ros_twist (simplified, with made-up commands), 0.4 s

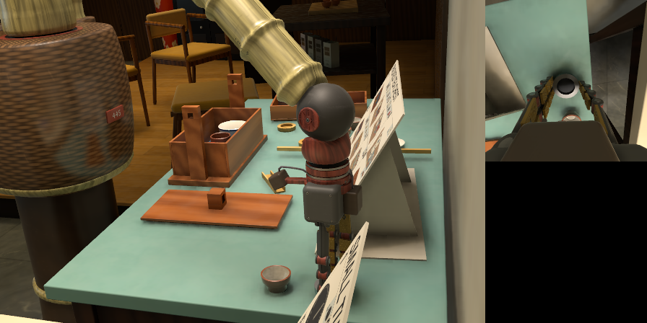R 775 -247 807, 1 0 -100, 0 -100 0, 56. Base. Camera 1007 -988 1313, -42 84 -35, 91 42 -9

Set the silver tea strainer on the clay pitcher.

twist: {linear: {x: 0.000, y: 0.001, z: 0.018}, angular: {x: 0.00, y: 0.00, z: 0.00}}
gripper: {position: 0.048}
cmd_vel: {linear: {x: 0.000, y: 0.000}, angular: {z: 0.000}}
